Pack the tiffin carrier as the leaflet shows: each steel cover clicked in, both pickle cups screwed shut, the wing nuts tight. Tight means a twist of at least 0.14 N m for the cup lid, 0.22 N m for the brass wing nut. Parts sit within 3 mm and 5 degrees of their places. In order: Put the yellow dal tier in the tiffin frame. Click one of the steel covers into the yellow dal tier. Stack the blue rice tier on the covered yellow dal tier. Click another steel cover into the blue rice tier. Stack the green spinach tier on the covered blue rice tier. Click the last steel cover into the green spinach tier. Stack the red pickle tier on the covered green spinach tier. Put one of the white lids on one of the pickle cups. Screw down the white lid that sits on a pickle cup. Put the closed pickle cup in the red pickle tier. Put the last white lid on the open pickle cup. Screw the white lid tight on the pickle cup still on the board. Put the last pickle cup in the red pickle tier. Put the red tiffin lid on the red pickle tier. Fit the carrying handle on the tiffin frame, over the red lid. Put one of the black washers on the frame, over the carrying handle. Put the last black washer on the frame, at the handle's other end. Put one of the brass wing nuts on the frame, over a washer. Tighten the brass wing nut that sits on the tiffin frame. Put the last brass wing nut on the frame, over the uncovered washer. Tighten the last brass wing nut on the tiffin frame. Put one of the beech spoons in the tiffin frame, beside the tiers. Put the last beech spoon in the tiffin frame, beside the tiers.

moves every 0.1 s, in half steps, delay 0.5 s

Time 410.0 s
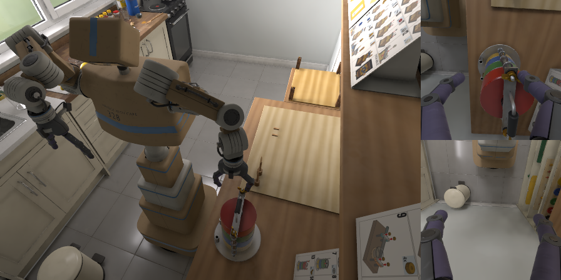C548 R374642373500600500595500469126t500426646i500574647e350578428 L504679357500600501597500477080t500549646i500452647e457584377

L498496506
Lt500497500
Lt500495500i500502500
L499494504i500506500
L498488506t500490500i500516499
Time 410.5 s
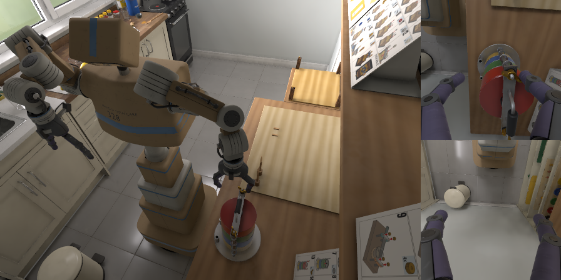C548 R373642372500600500595500469126t500426646i500574647e350578428 L504679356500600501597500477083t500551646i500452647e457584377

L498476509t500480498i500529495
L499468507t500473496i500537491
L502476504500490500500t500469492i500537487
L507490501500476500500t500470489i500535484
L510496500500468500500t500505504i500489507
L510498498500468500500t500507507i500482512
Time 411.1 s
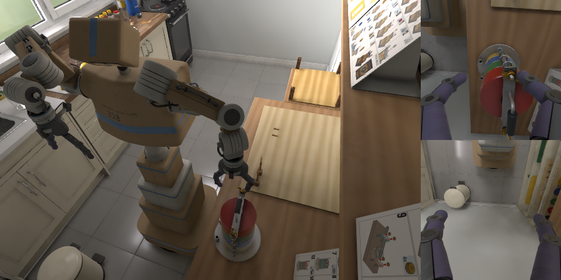C548 R374642372500600500595500469126t500426646i500574647e350578428 L504678357500600501597500477072t500546646i500458647e457584378

L508496499500468500500
L508496499498468499500t500494499i500506499
L508496499498466499500t500498500i500498501
L508498499500468500500
L508498499500468500500t500503501
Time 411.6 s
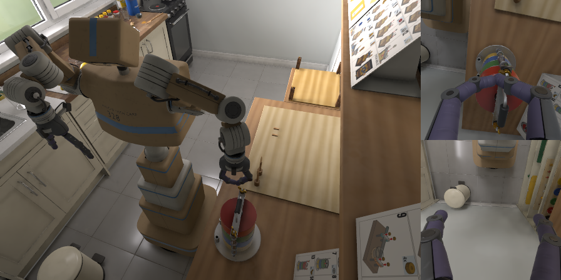C548 R373642373500600500595500469126t500426646i500574647e350578428 L506674357500600501600500491000t500512640i500499636e458582380

L508496499500468500500
L508496499500468500500
L508496499498468499500e514496501
L508498499500468497500
L510498500501468498500
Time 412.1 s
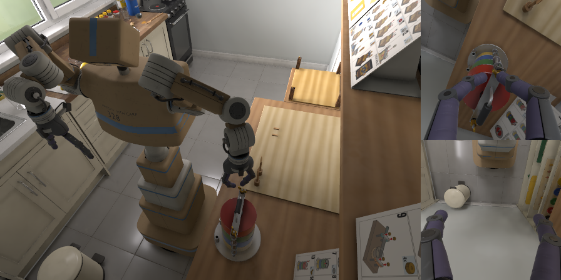C548 R373642373500600500595500469126t500426646i500574647e350578428 L508674356500600501598500521015t500517645i500485646e461581380

L507504501500478500500
L502512501
L497516503
L499516504
L499514504
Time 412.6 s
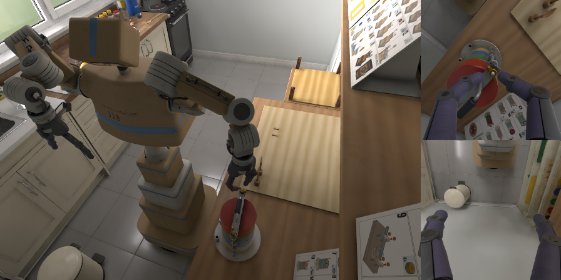C548 R374642373500600500595500469126t500426646i500574647e350577428 L511674355500600501587500549020t500519646i500482647e464580380

L499510504
L497504503
L497500503
hold
Lt500497501i500504500
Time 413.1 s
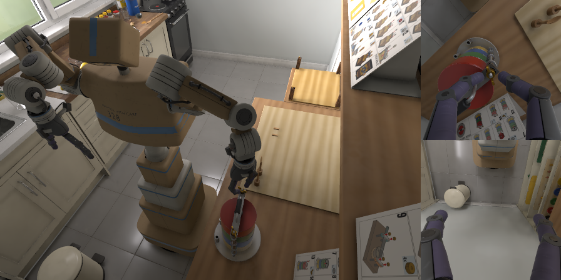C548 R373642372500600500595500469126t500426646i500574647e350577428 L512678354500600501582499557020t500519646i500482647e466582378

Lt500496501i500506500
Lt500495500
Lt500494500i500506500
Lt500494500i500501500
Lt500496498i500507497
Lt500485492i500524488
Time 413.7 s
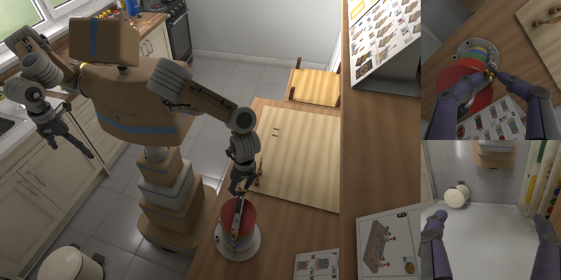C548 R373642373500600500595500469126t500426646i500574647e350577428 L512680354500600501582500557019t500518646i500482647e466583377

Lt500475485i500538476
Lt500471482i500542470
Li500542471
Lt500472483
hold
hold
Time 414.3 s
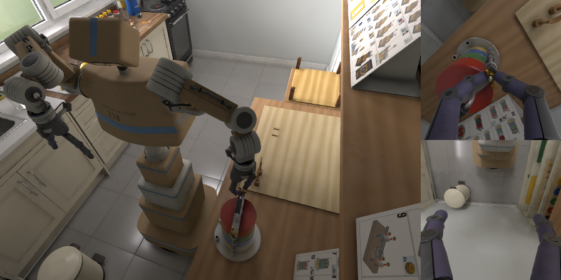C548 R374642373500600500595500469126t500426646i500574647e350577428 L512680354500600501582500557008t500512646i500487647e466583377

L497496503500518500500
L499496504500538500500
L500496503500546500500
L497496503500548500500
L497496503500548500500
L499496504500548500500e501502498
L497494503500548500500
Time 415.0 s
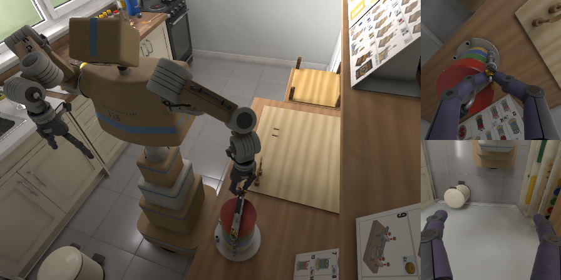C548 R374642373500600500595500469126t500426646i500574647e350577428 L512680354500600501585500552007t500512645i500488646e466583376

L497496503500548500500
L497496503500548500500
L497494503499548502500
L498496499497548500500
L498496499498548499500
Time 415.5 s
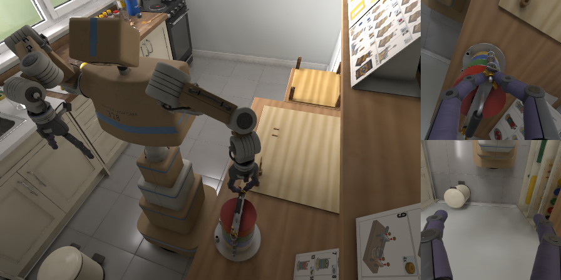C548 R374642372500600500595500469126t500426646i500574647e350577428 L512680354500600501599500512007t500511645i500488646e465584375

L497494500500548500500
L497496500500546500500
L497496500500536500500
L497496500500526500500
L497496500499520502500
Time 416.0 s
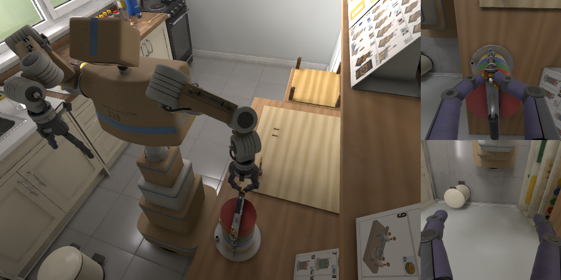C548 R374642373500600500595500469126t500426646i500574647e350578428 L512680355500600501595500469006t500511645i500489646e464586374

L496496502497518500500
L496496502498516499500
L494496501500516500500
L496496502500518500500
L497496503500500500500
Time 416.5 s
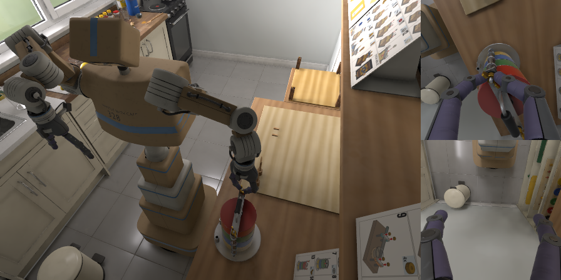C548 R374642373500600500595500469126t500426646i500574647e350578428 L512680355500600501579501439007t500512645i500489646e463587373

hold
L497496503i500540472
hold
hold
Lt500473484i500538474
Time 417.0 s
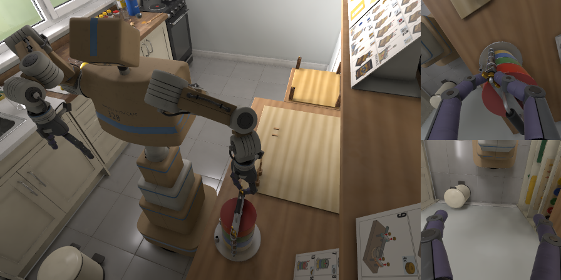C548 R374642373500600500595500469126t500426646i500574647e350578428 L512680355500600501570500428007t500512645i500489646e463587372

Lt500486494i500520490
Lt500501500i500500501
Lt500502500i500498500
Lt500504500i500496500
hold
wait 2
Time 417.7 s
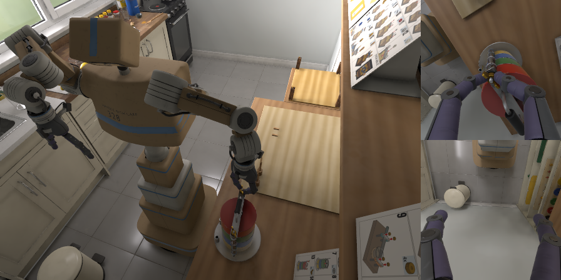C548 R374642373500600500595500469126t500426646i500574647e350578428 L512680355500600501572500431008t500513646i500489646e463587372

Li500498500
L499482504t500501500i500498500
L499460504i500498500
L497448503
L497450503t500501500
L499464502
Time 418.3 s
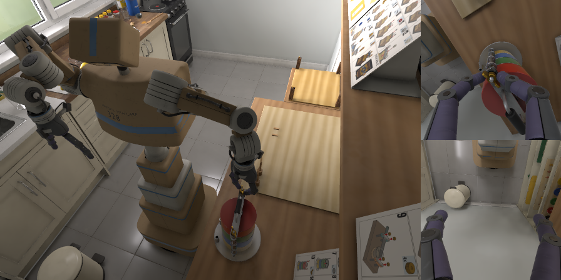C548 R373642372500600500595500469126t500426646i500574647e350578428 L512680355500600501572500430016t500517646i500484646e463587372

L500484503
hold
hold
L497496503500498500500t500501500i500499500
L500498503496492502500
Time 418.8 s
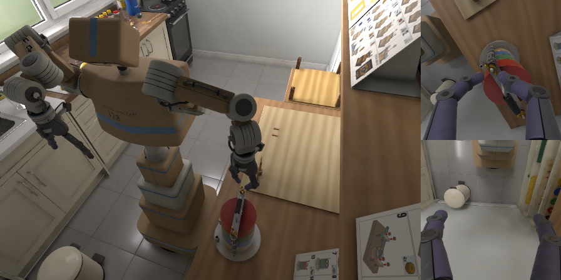C548 R373642373500600500595500469126t500426646i500574647e350577428 L512670355500600501572500431019t500518646i500482646e462583377

L506498502495482503500
L512500502493472505500i500499500
L514500501493466505500
L514500501492464504500
L513500500492464504500
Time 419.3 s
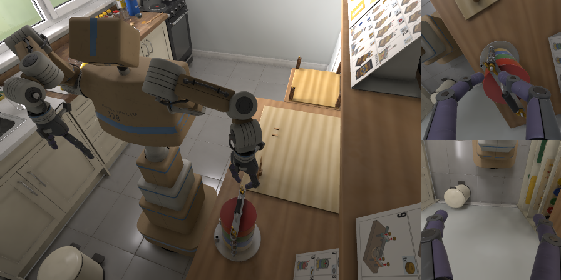C548 R374642372500600500595500469126t500426646i500574647e350578428 L512670355500600501573500431020t500519646i500482646e462583378

L512500502493466502500
L513500500493464502500
L513500500492464501500
L514500501492464501500e514492509
L513500503492464501500
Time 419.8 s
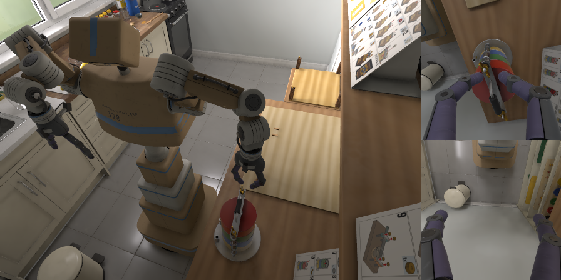C548 R374642373500600500595500469126t500426646i500574647e350578428 L516670354497600494589500454022t500520646i500481646e468581379

L512502502492464501500
L513500500492464501500
L513500500491466498500
L513500500491464498500
L512500502491464498500
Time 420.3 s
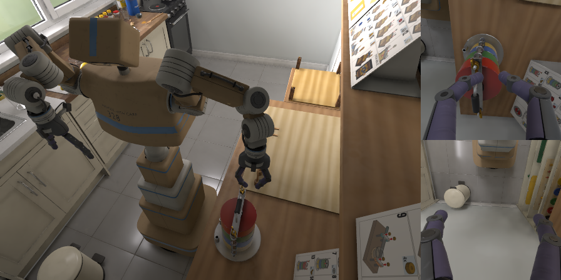C548 R373642372500600500595500469126t500426646i500574647e350577428 L520671353498599486599500485022t500520646i500481647e471579380

L512500502491464498500
L510500500493466496500
L511500499493464496500
L511500499493464496500
L513500500493464496500
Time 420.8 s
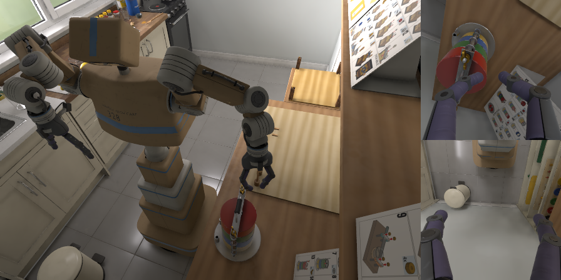C548 R373642372500600500595500469126t500426646i500574647e350577428 L524672352504598479598500519022t500520646i500481647e472579381

L512500502494466495500
L512502502492464494500e482508493
L511500499492464494500
L511500499494464492500
L513500500495464493500
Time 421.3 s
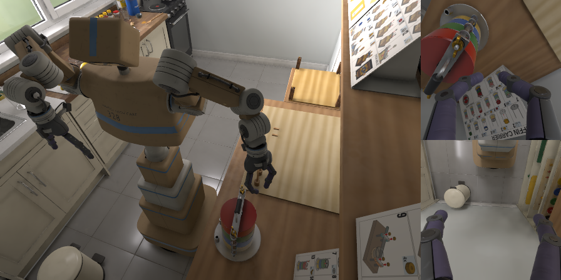C548 R373642372500600500595500469126t500426646i500574647e350577428 L527673351514596475587500549022t500520646i500481647e469579380

L511500499495464493500
L511500499495464493500
L511500499495464493500
L511500499496468492500
L508500499496472492500
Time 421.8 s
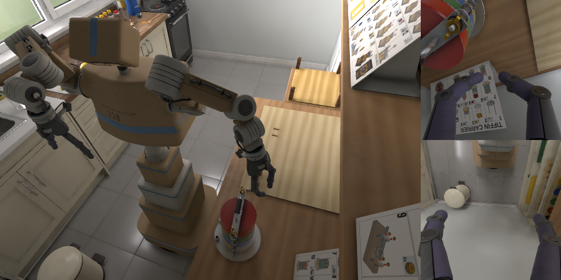C548 R373642373500600500595500469126t500426646i500574647e350578428 L531674351527593476566499575022t500520646i500481647e464582378

L504500501496480492500
L503498503
hold
L499496504
hold
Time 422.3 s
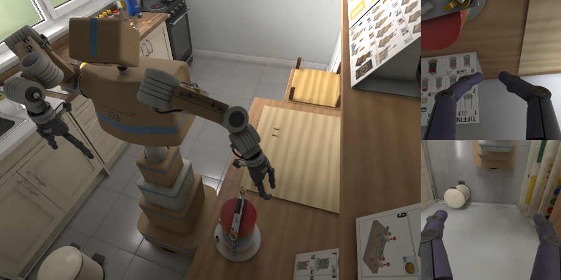C548 R374642373500600500595500469126t500426646i500574647e350578428 L535675350539590484539500592022t500520646i500481647e459587374

hold
B495495500
B486487500
B476479499
B467472499
B459465499
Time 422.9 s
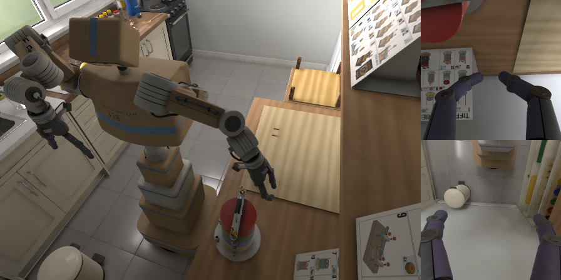C548 R374642373500600500595500469126t500426646i500574647e350578428 L536675350543589485533500594022t500520646i500481647e456589373

B455461498
B454461498
B455461499
B459464499
B464468499
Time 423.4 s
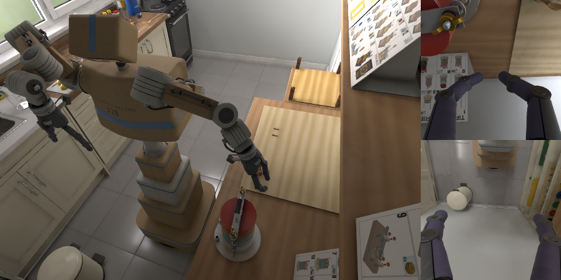C548 R368642384500600500595500468126t500426646i500574647e344577441 L531675361543589485533500594022t500520646i500481647e451588385

B472475499
B481483499
hold
hold
L504500495500498500500
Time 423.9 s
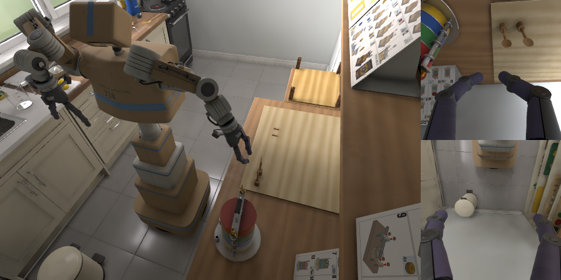C548 R356642413500600500595500468126t500426646i500574647e333578468 L519675389543589485534500594022t500520646i500481647e439589412

L502498501
hold
hold
hold
hold
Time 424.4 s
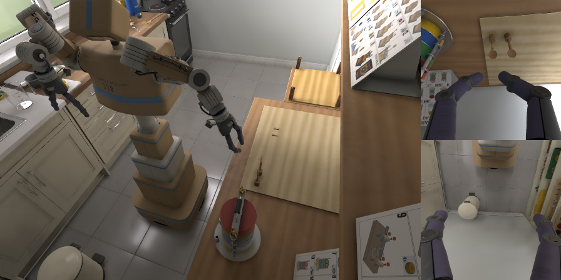C548 R351642423500600500595500468126t500426646i500574647e329578479 L514675399543589485534500594022t500520646i500481647e435589422

hold
hold
hold
L505516504
L510538503
